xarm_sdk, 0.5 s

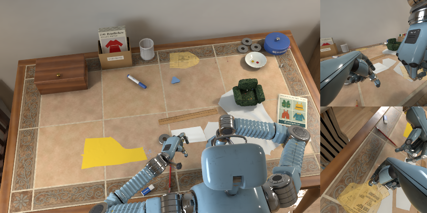R 382 -77 46, -12 -65 -75, 4 75 -66, 0, tips 18 80 126, 18 95 128, 7 69 81, -10 64 58, -22 62 51. L 450 81 61, -6 -55 -84, -96 26 -10, 21, tips 17 -57 128, 16 -121 127, 7 -69 82, -9 -63 72, -20 -61 63. Camera -344 242 1575, 57 -4 -82, -12 -99 -4
right.set_servo_cartesian([381.5, -77.5, 45.9, -138.5, -3.7, 173.9])
right.set_gripper_position(0)
right.move_thumb(18.4, 80.1, 126.0)
right.move_index(18.3, 94.5, 127.8)
right.move_middle(6.8, 69.0, 81.0)
right.move_ring(-9.8, 64.2, 57.7)
right.move_little(-21.8, 62.2, 51.2)
left.set_servo_cartesian([450.4, 81.2, 60.5, -173.0, -32.7, -109.0])
left.set_gripper_position(163)
left.move_thumb(16.6, -57.5, 127.5)
left.move_index(16.3, -120.6, 127.3)
left.move_middle(6.6, -68.6, 81.8)
left.move_ring(-9.0, -62.9, 71.8)
left.move_little(-20.4, -60.5, 63.1)

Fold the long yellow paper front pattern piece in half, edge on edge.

right.set_servo_cartesian([383.5, -126.6, 73.8, -147.6, -4.3, 182.4])
right.move_thumb(17.2, 87.5, 123.1)
right.move_index(20.0, 85.2, 124.5)
right.move_middle(7.5, 68.1, 77.4)
right.move_ring(-9.8, 63.9, 58.3)
right.move_little(-21.1, 62.1, 51.4)
left.set_servo_cartesian([451.3, 76.9, 60.5, -173.0, -32.6, -108.5])
left.set_gripper_position(165)
left.move_thumb(15.1, -56.9, 127.4)
left.move_index(16.3, -120.8, 127.4)
left.move_middle(6.9, -68.4, 81.2)
left.move_ring(-9.1, -62.9, 71.8)
left.move_little(-20.3, -61.3, 62.4)
